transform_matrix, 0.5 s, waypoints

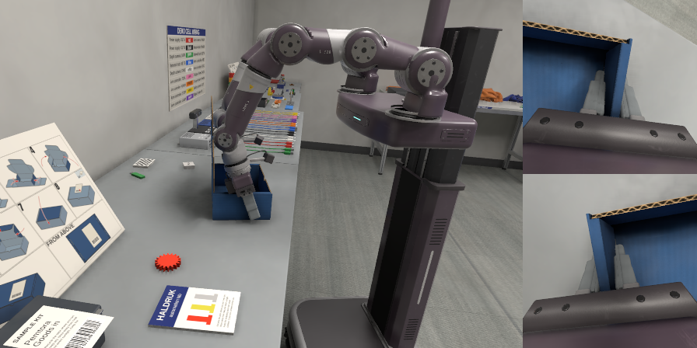R 432 -108 22, -35 -11 -93, -5 99 -10, 18. L 429 133 23, -34 10 -93, 2 99 10, 18. Base. Camera 546 1007 478, -14 -92 -36, -99 12 6
right matrix: -0.936 -0.046 -0.349 0.432 -0.008 0.994 -0.109 -0.108 0.352 -0.100 -0.931 0.022; gripper: 0.018
left matrix: -0.938 0.020 -0.345 0.429 -0.016 0.995 0.101 0.133 0.345 0.100 -0.933 0.023; gripper: 0.018
base: 0.000 0.000 0.000

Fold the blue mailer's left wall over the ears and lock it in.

right matrix: -0.913 -0.061 -0.403 0.425 -0.003 0.990 -0.142 -0.109 0.407 -0.129 -0.904 0.012; gripper: 0.014
left matrix: -0.915 0.032 -0.402 0.424 -0.020 0.992 0.124 0.133 0.402 0.122 -0.907 0.007; gripper: 0.014
